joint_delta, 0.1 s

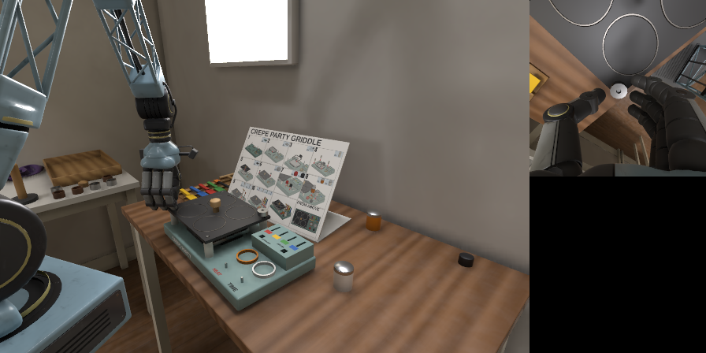R joints 10 22 26 124 -15 38 -168, 555 110 120, -2 -1 -100, -97 -25 2, 41, tips 0 -33 176, 30 30 178, 0 31 178, -30 31 178. Torso joints 469. Base. Camera -105 -478 484, 87 36 -34, 38 -93 -3

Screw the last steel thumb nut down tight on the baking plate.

R497500497500502500511496t500504500i500497500m500497500r500497500 B500500500
